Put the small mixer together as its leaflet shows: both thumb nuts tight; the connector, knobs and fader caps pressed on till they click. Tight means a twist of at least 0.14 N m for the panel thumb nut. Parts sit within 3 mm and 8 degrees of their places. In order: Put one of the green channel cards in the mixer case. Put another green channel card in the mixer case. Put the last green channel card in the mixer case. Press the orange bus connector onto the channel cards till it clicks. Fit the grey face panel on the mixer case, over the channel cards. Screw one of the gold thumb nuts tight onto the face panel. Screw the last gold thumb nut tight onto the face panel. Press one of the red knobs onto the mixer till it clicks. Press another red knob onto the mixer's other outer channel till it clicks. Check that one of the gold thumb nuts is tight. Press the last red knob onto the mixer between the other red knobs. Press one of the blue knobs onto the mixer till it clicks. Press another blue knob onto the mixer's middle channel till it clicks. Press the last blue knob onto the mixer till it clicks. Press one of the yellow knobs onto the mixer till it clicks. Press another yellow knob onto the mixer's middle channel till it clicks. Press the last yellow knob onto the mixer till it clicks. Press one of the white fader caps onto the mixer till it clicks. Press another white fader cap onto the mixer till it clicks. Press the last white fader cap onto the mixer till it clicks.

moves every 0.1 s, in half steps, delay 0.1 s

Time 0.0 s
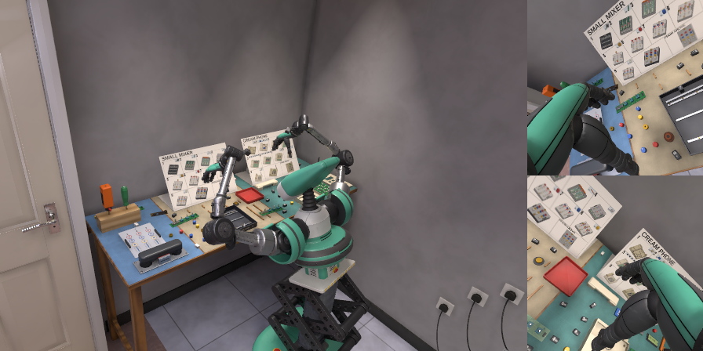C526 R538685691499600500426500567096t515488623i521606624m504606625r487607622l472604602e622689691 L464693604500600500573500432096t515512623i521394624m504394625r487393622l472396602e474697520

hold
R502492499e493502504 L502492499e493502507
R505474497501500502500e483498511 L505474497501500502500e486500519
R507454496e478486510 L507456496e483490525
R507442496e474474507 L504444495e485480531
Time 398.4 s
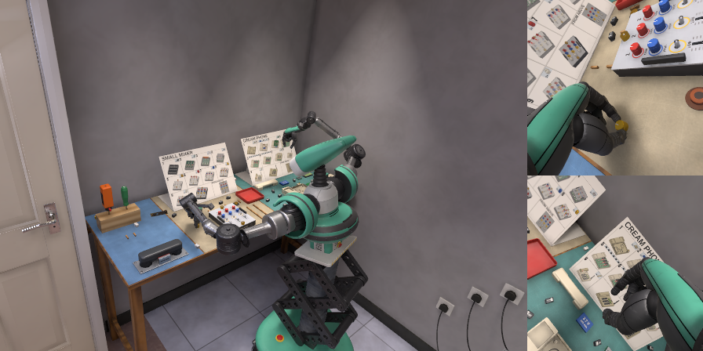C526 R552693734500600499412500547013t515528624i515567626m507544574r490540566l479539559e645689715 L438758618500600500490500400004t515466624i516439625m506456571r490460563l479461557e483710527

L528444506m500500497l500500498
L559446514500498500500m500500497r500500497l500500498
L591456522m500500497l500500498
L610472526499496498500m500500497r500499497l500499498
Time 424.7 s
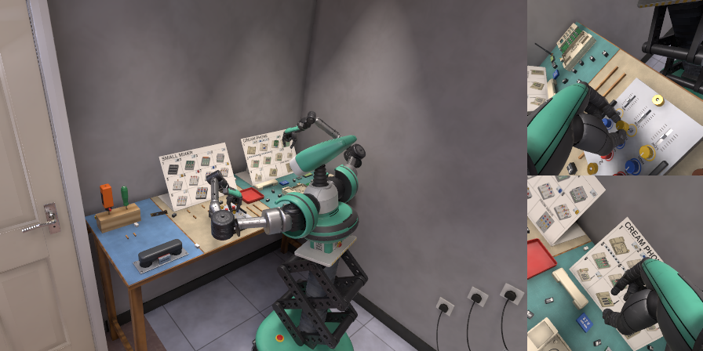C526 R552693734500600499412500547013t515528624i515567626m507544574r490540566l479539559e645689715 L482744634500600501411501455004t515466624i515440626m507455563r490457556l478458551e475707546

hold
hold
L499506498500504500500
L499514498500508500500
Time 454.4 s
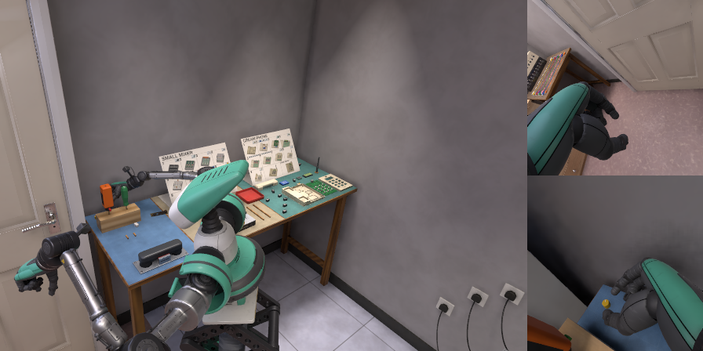C526 R324743627459564434419508558014t515527624i515567626m507544574r490540566l479539559e447702633 L363691434500600500597500477015t515474624i515432625m506456574r491460566l479461560e441693386

hold
hold
R499502498
R496506498
R492516495
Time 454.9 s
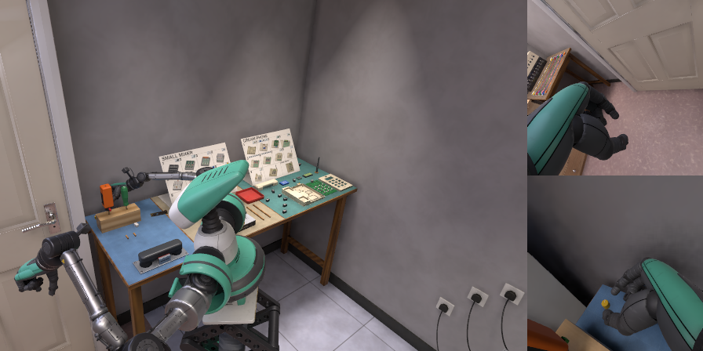C526 R323744627459564435419508558014t515527624i515567626m507544574r490540566l479539559e446703633 L364691434500600500597500477015t515474624i515432625m506456574r491460566l479461560e441693386

R488522493
R483528492
R479532490e474504489
R478536488
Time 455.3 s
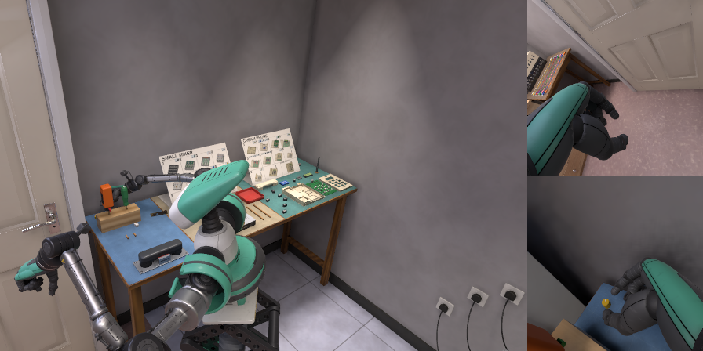C526 R321749626459564435419508558014t515527624i515567626m507544574r490540566l479539559e444704631 L364691434500600500597500477015t515474624i515432625m506456574r491460566l479461560e441693386

R479536490
R479538490
R481534489
R482532488
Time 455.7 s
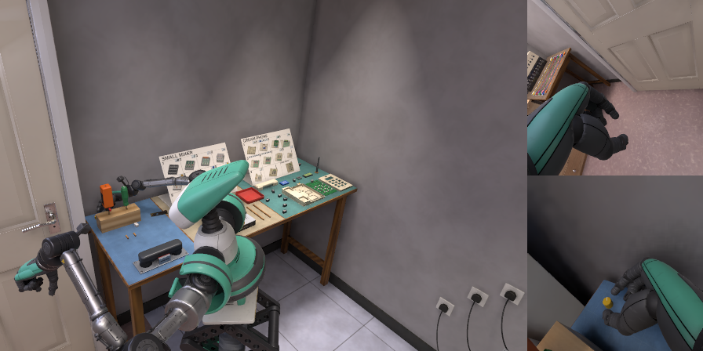C526 R316756623459564434419508558014t515527624i515567626m507544574r490540566l479539559e438707629 L364691434500600500597500477015t515474624i515432625m506456574r491460566l479461560e441693386

R486526490502502499500
R491518494
R493510497
hold
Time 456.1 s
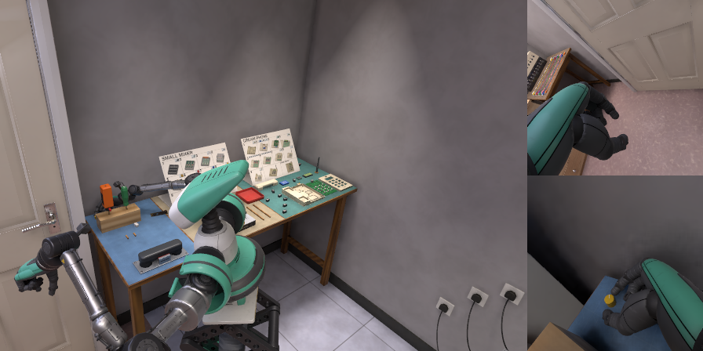C526 R313761621459564435419508558014t515527624i515567626m507544574r490540566l479539559e434709626 L364691434500600500597500477015t515474624i515432625m506456574r491460566l479461560e441693386

Rl500500501
hold
hold
R498502497
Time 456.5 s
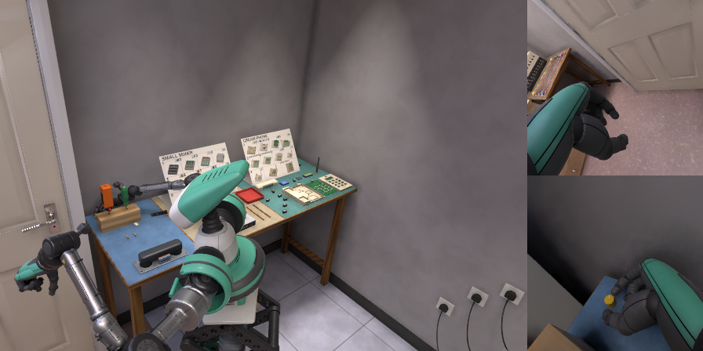C526 R313762621459565436420508559014t515527624i515567626m507544574r490540566l479539559e434709626 L364691434500600500597500477015t515474624i515432625m506456574r491460566l479461560e441693386

R495502496
hold
hold
hold
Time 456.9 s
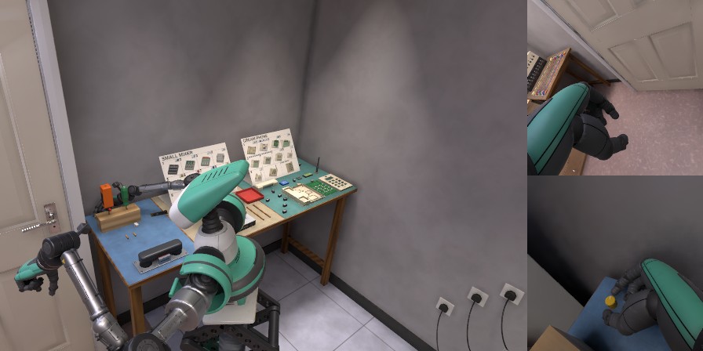C526 R312762621459565436420508559014t515527624i515567626m507544574r490540566l479539559e433709626 L364691434500600500597500477015t515474624i515432625m506456574r491460566l479461560e441693386

Rt500502500i500496499
Rt501504501i501493500
Rt500504500
Rt500504500i500495500
Rt500505500i500494500
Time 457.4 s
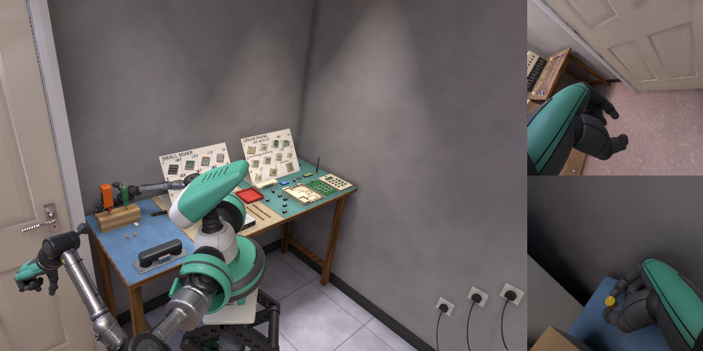C526 R312762621459565436420508559008t515530625i516562626m507544574r490540566l479539560e433709626 L364691434500600500597500477015t515474624i515432625m506456574r491460566l479461560e441693386

Rt500501500i500498500
Rt501504499i501494498m500500499r500500499l500500499
Rt501509497i502491496m500500497r500500497l500500497
Rl501500497
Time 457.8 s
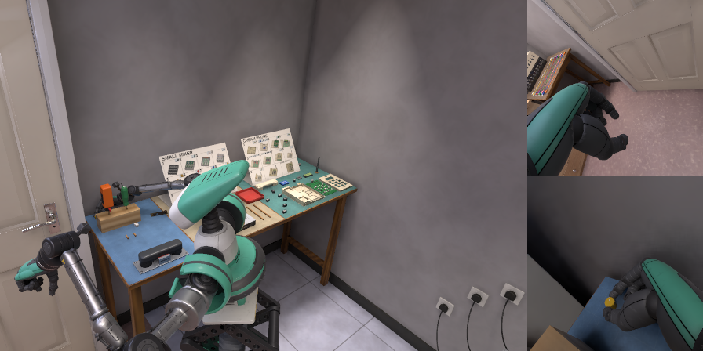C526 R312761621459565436420508559006t515531625i516559626m507544574r490540566l479539559e433709626 L364691434500600500597500477015t515474624i515432625m506456574r491460566l479461560e441693386

Rt500511497i501491497m500500497r500500497
Rm500500497r500500497l501501497
Rt501510498m500500497
Rm500500497r500500497l500500498
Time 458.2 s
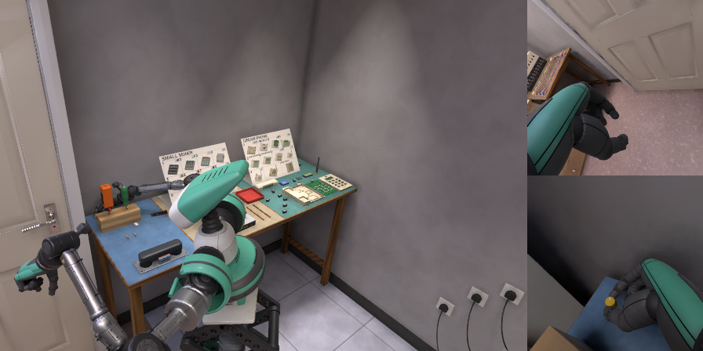C526 R312762621459565435419508559004t514532624i516559625m507544570r491540562l480539556e433709626 L364691434500600500597500477015t515474624i515432625m506456574r491460566l479461560e441693386

Rm500500497r499500497l500500498
R500500500
R503496501m500500497r500501498l500501498
R507490503t500508498i501491498m500500497
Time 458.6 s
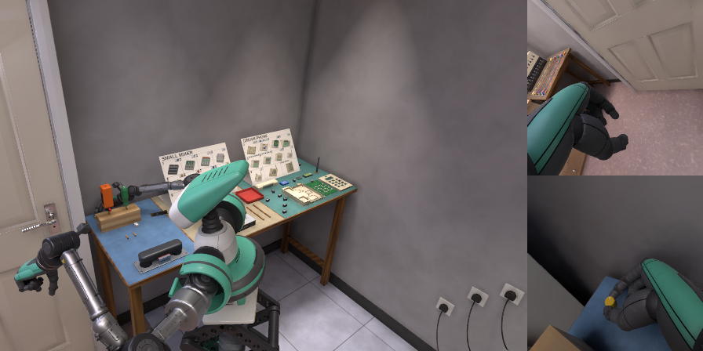C526 R312762621459564435419508559004t515532625i516559625m507544567r490540558l479540553e433709626 L364691434500600500597500477015t515474624i515432625m506456574r491460566l479461560e441693386

R509484506t500505499i501494499r500502500l500501500
R514476510m500500501l500500501
R518470512m500500503r499501502l500500502
R521464515
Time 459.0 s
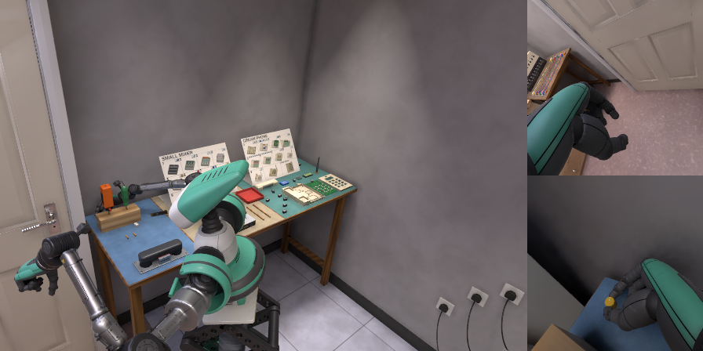C526 R314759622459564435419508559005t515531625i516559626m507544564r490542558l479541552e435708627 L364691434500600500597500477015t515474624i515432625m506456574r491460566l479461560e441693386

R526456514498498501500
R529448515
R531438515
R534432512e540472517
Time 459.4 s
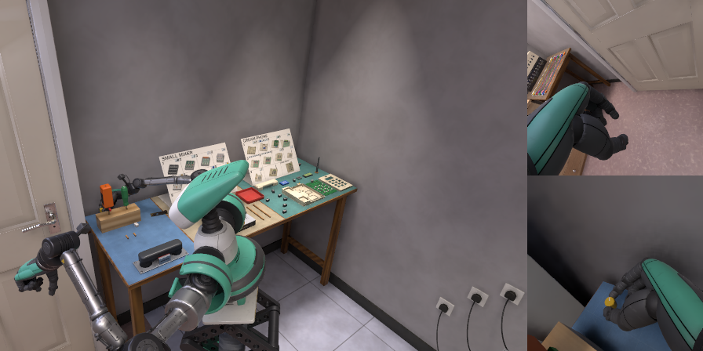C526 R319751625459564435419508558005t515531625i516559626m507544567r490542559l478541554e442705630 L364691434500600500597500477015t515474624i515432625m506456574r491460566l479461560e441693386

R538428507
R543436508t501507498m500500501r500500501l500500501
R554450517500498500500t501508498i501493498
R565468530t501508497i501492497m500500499r500500499l500500499
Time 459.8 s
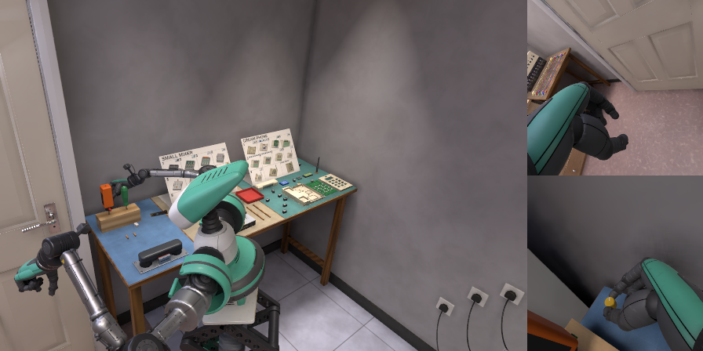C526 R326738627459564435419508559005t515531625i516559626m507544567r490542560l478541554e450700634 L364691434500600500597500477015t515474624i515432625m506456574r491460566l479461560e441693386

R571480540500496500500t501509497i501491497m500500498r500500498
R572488541t501510497i501490497m500500497r500501497l501501498
R572490541500496500500m500500497l500501498
R574492533500494500500r500501498
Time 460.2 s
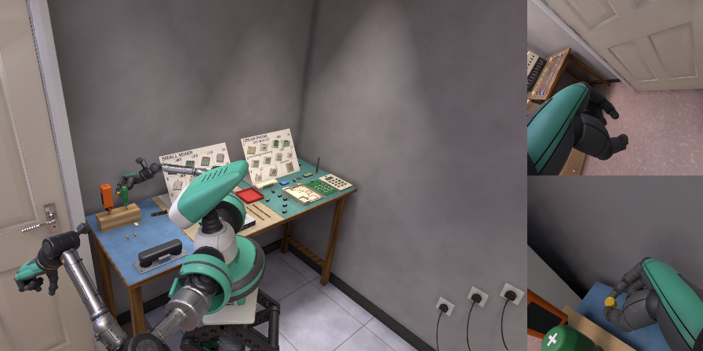C526 R340733634460564435419508558005t515532624i516559626m507544566r490542558l478541553e463702637 L364691434500600500597500477015t515474624i515432625m506456574r491460566l479461560e441693386

R576496522500492500500m500501498l500500499
R579502504501490497500
R578506488499488498500
R576508477500486500500e563524490
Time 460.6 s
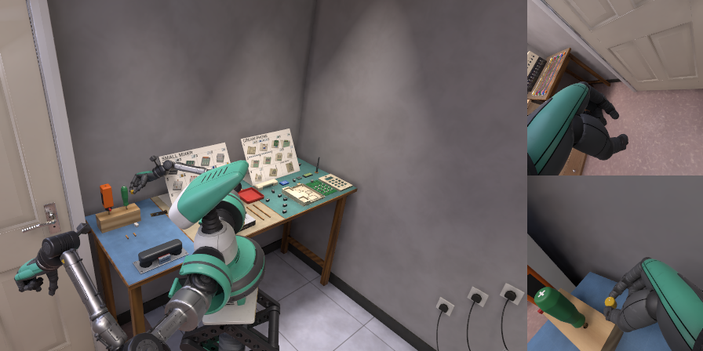C526 R355732639463564433416508554005t515532624i516559626m507545563r490543556l478542551e476706638 L364691434500600500597500477015t515474624i515432625m506456574r491460566l479461560e441693386

R575510473500484500500e562528489
R577512472500484500500e562528486
R577512472499486498500e560526482
R575516468499486498500
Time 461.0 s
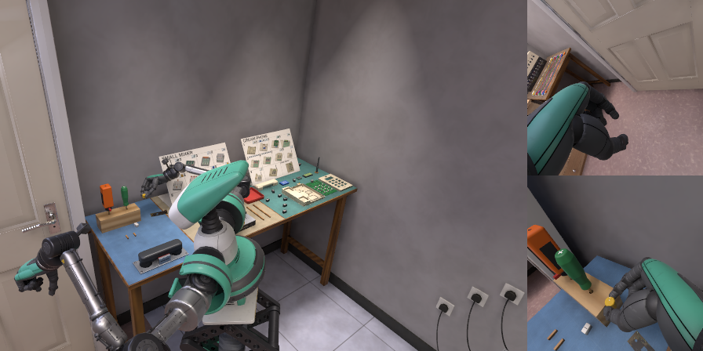C526 R371734634469564430411507545005t515532624i516559626m507545563r490543556l478542551e490711635 L364691434500600500597500477015t515474624i515432625m506456574r491460566l479461560e441693386

R569518463499488498500
R565524458499488498500
R564524456499490498500
R564526456499490498500
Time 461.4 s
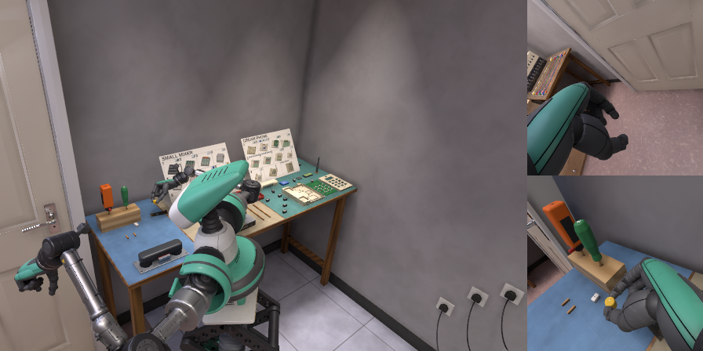C526 R385738626475564427408508538005t515532624i516559626m507545563r490543556l478542551e502715631 L364691434500600500597500477015t515474624i515432625m506456574r491460566l479461560e441693386

R563526454499490498500
R562526455499490498500e551518465
R558526457498492497500e545522463
R554526462498492497500e544516465
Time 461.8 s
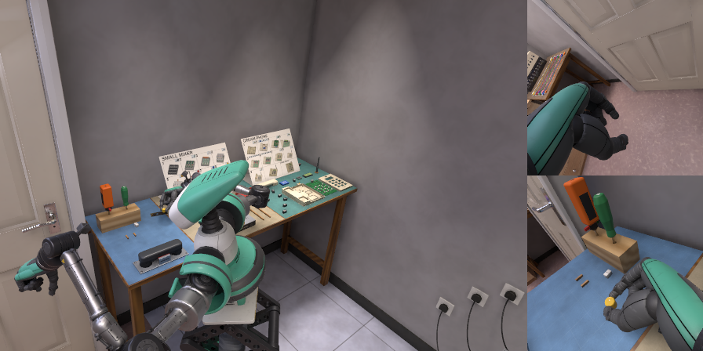C526 R398743617480563425406509532005t515532624i516559626m507545563r490543556l478542551e513718624 L364691434500600500597500477015t515474624i515432625m506456574r491460566l479461560e441693386

R548524467499492498500t501508498i501492497
R534530475t501507498m500499501
R518534488t501505499i501495499m500499502r500500501l501499501
R508536495i501495499m499499503r500499502l501499502
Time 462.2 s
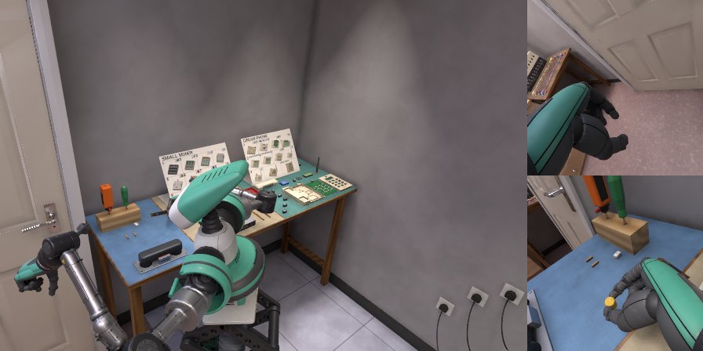C526 R408748610484563424405510528005t515532624i516559626m507545563r490543556l478542551e521721618 L364691434500600500597500477015t515474624i515432625m506456574r491460566l479461560e441693386

R503530501500498500500m499500503r500499503l501499502
R500522500l500500502
R500514500
R500508500
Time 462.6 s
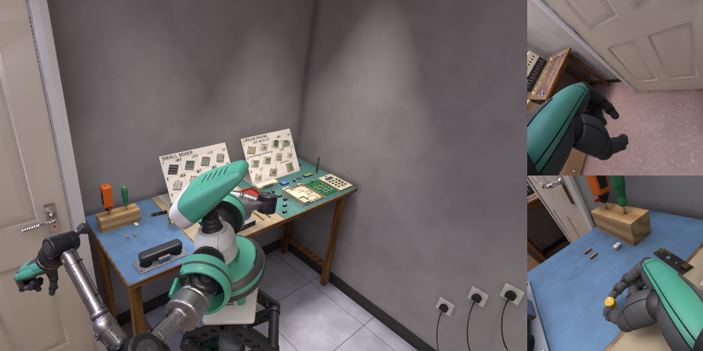C526 R409754610485563423404510527005t515531624i516559626m506544566r490542559l479540554e521721617 L364691434500600500597500477015t515474624i515432625m506456574r491460566l479461560e441693386

Rm500499501r500500501
hold
hold
R500502500
R500504500
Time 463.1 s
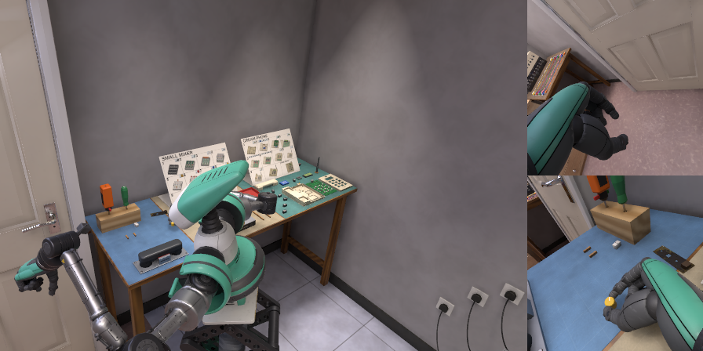C526 R409755610485563424404510527005t515531624i516559626m506543568r490542560l478541554e521721617 L364691434500600500597500477015t515474624i515432625m506456574r491460566l479461560e441693386

R500510500
R500514500
R500518500503500501500
R502522499
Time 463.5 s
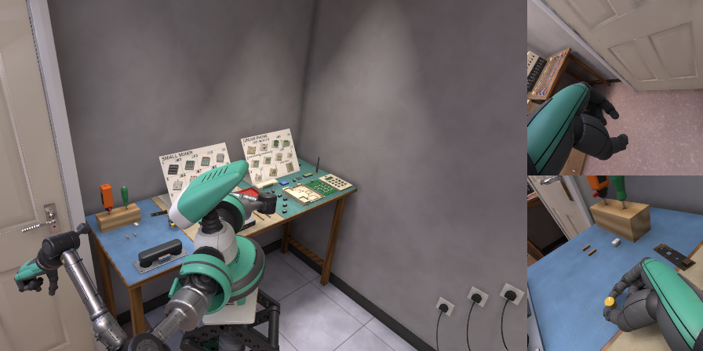C526 R409758610485563424404510527005t515531624i516559626m506543568r490542560l478541554e521722617 L364691434500600500597500477015t515474624i515432625m506456574r491460566l479461560e441693386

R502520499503500501500
R500518500
R500512500
R500508500
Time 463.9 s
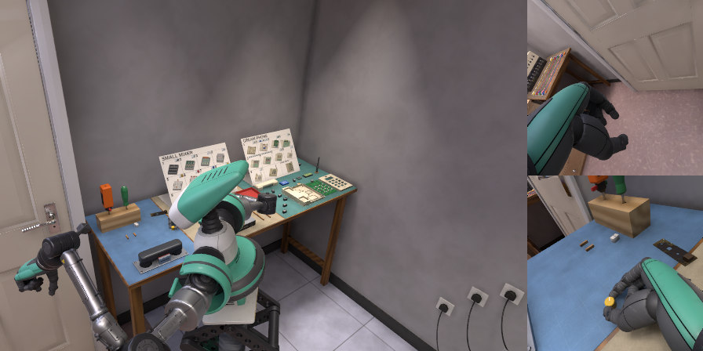C526 R409762610485564425404509527005t515531624i516559626m506543568r490542560l478541554e521722617 L364691434500600500597500477015t515474624i515432625m506456574r491460566l479461560e441693386

R502506499502500499500i501494498
Rt500507498i501493497
R500504500i501492497m500501499r500500499
Rt500508498m500501498r500500498l500500499
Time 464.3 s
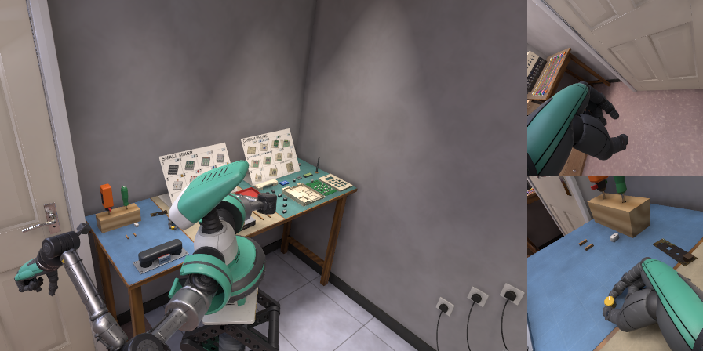C526 R409762610485565426404509527004t516532624i516559626m506544568r490542560l479541554e521722617 L364691434500600500597500477015t515474624i515432625m506456574r491460566l479461560e441693386

Rt500509498i501491498m500501498r500501497l500500498
Rt500505499i501496499m500500499r500500499l500500499
Rt500501500i500501500m500499501r500500502l500500501
Rt500499500r500500502
Rt500498500i500502500
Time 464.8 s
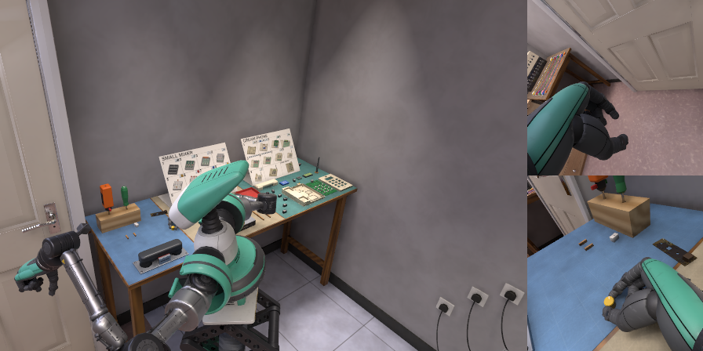C526 R409762610485565425404509527006t516531625i517559626m506544566r490542559l478541553e521722617 L364691434500600500597500477015t515474624i515432625m506456574r491460566l479461560e441693386

Rt500498500i500503500
R500502500t500498500i499504500
Rt499495500i498509500m500500502r500500502l500500502e501508497
Rt499497500i498510500m500500505r500498503l500499505
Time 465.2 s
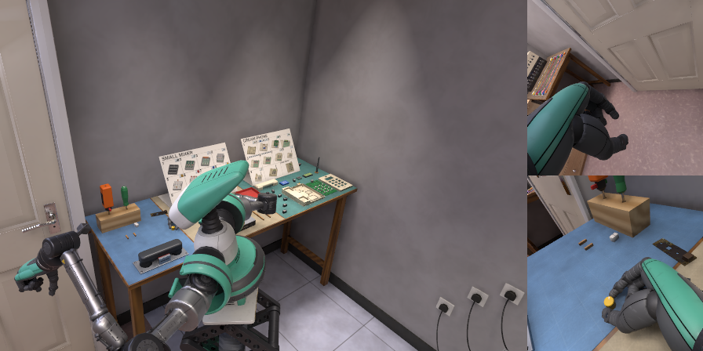C526 R409762610485565426404509527009t516528625i517561625m506544567r490542560l479541554e521722617 L364691434500600500597500477015t515474624i515432625m506456574r491460566l479461560e441693386

Ri498510500m500500505r500498503l500499506
Ri498509500m500499503r500499503l500499506
Rm500500502
Ri498505501m500500502r500500502l500500503
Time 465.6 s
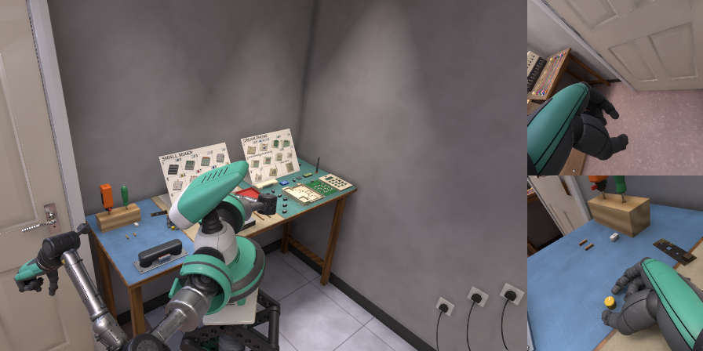C526 R409762610484565426404509527016t515525625i515569624m506543572r490540564l479539560e521722616 L364691434500600500597500477015t515474624i515432625m506456574r491460566l479461560e441693386

R499498503
R499490506
R499478506506490498500
R498466504518474498500i500498500l500500499
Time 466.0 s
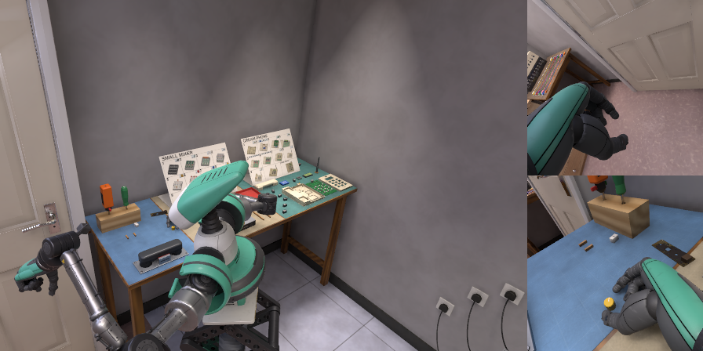C526 R409761610485565425404509527018t515525625i514573626m506543574r490540566l479539562e521722616 L364691434500600500597500477015t515474624i515432625m506456574r491460566l479461560e441693386

R496464498532456498500i501495500l500500498
R492472491545440499500
R491482487554432506500e442486543
R493486485555428512500
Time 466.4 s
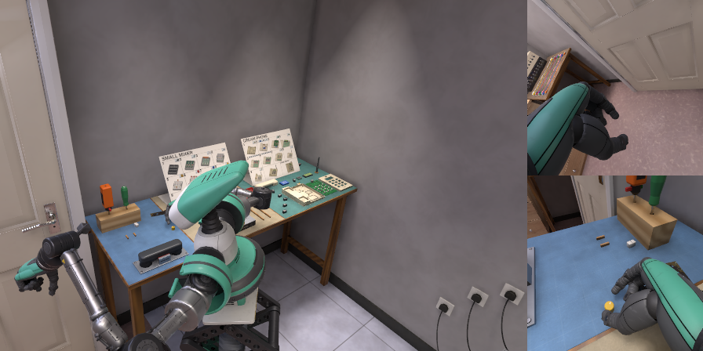C526 R409755610507582443400506496016t515525625i515569626m506543574r490540566l479539560e514718623 L364691434500600500597500477015t515474624i515432625m506456574r491460566l479461560e441693386

R496486483555428519500
R501488483551430524500
R502490484543436527500
R502494489535446525500e498506501
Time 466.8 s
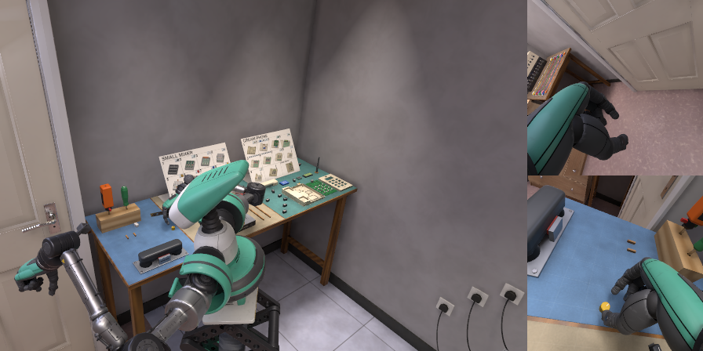C526 R409753609512598482413502450015t515525625i515568626m506543574r490540566l479539560e506716629 L364691434500600500597500477015t515474624i515432625m506456574r491460566l479461560e441693386

R502494492526460521500e501512497
R502496496515474516500
R502498496508486509500
R502500499502494503500
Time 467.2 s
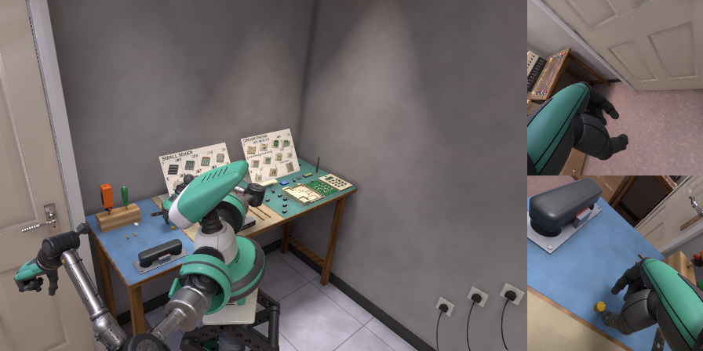C526 R409753608501600500429500430015t515525625i515568626m506543574r490540566l479539560e506718628 L364691434500600500597500477015t515474624i515432625m506456574r491460566l479461560e441693386

hold
hold
hold
R503502501500504500500
R504506502500506500500
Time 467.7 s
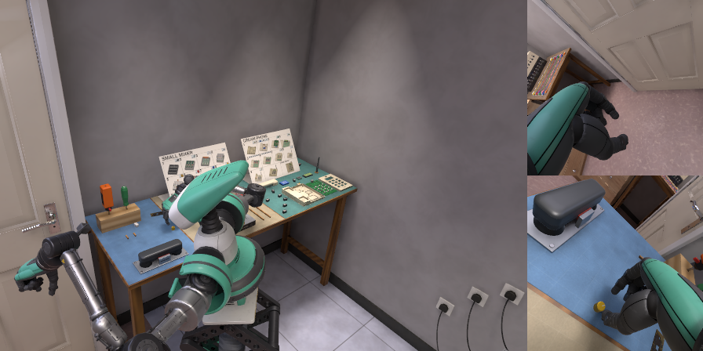C526 R409753608500600500430500429015t515525625i515568626m506543574r490540566l479539560e506718628 L364691434500600500597500477015t515474624i515432625m506456574r491460566l479461560e441693386

R505516504500508500500
R505524504500508500500
R504528502
R501526502
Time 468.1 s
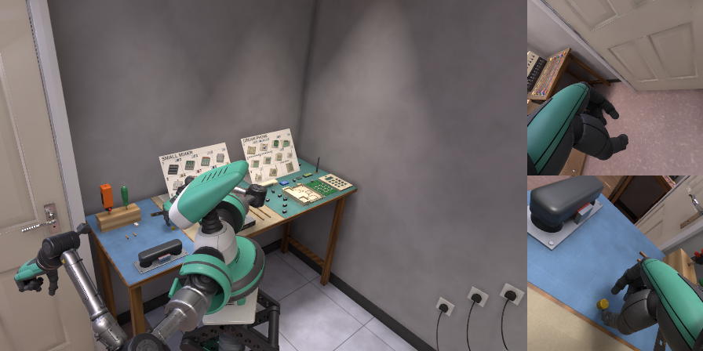C526 R410756609500600500427500432015t515525625i515569626m506543574r490540566l479539560e508718627 L364691434500600500597500477015t515474624i515432625m506456574r491460566l479461560e441693386

R500520500
R500514500
hold
hold
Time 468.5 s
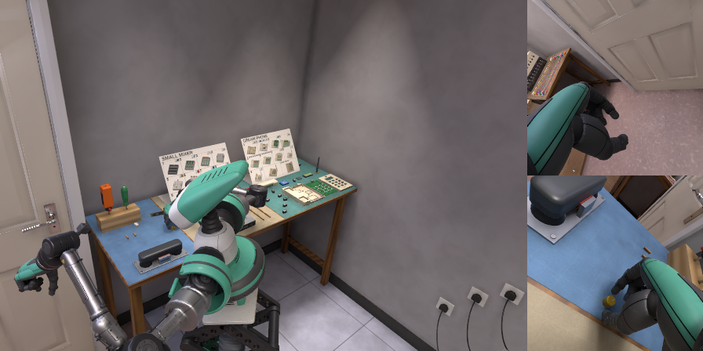C526 R410760609500600500426500433015t515525625i515568626m506543574r490540566l479539560e509718627 L364691434500600500597500477015t515474624i515432625m506456574r491460566l479461560e441693386

R500500500
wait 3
Rt500504500i500496500
Rt500506500i500494500
Rt500506500i500494500
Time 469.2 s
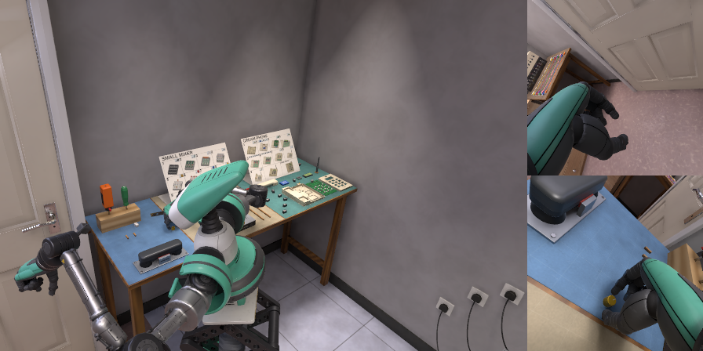C526 R410760609500600500426500433012t515527625i515567626m506543574r490540566l479539560e509718627 L364691434500600500597500477015t515474624i515432625m506456574r491460566l479461560e441693386

Rt500505500i501494500
Rt500505500i501494500
Rt500501499i500497499
Rt500505498i500495498m500500499l500500499
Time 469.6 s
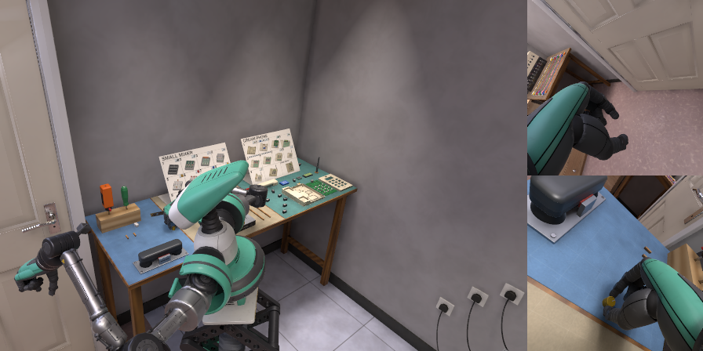C526 R410760609500600500426500433005t515532625i516561626m506543574r490540566l479539560e509718627 L364691434500600500597500477015t515474624i515432625m506456574r491460566l479461560e441693386

Rt501510497i501491497m500500497r500500497l501500497
R500498500
R500490500m500500497r500500497l501501497
R500478500m500500497r500500497l501500497
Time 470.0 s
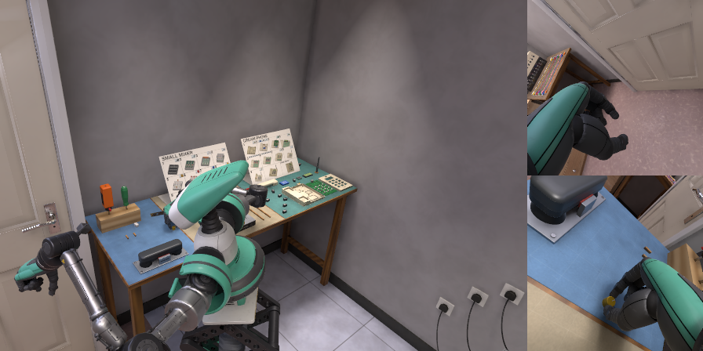C526 R410760609500600500426500433004t515533624i515560626m506544571r490540563l479539557e509718627 L364691434500600500597500477015t515474624i515432625m506456574r491460566l479461560e441693386

R500460500m500500497r500500497l500500498e494508502
R500442500m500500497r500500497l500500498
R500432500
R501434497m500500497r500501497l500501498
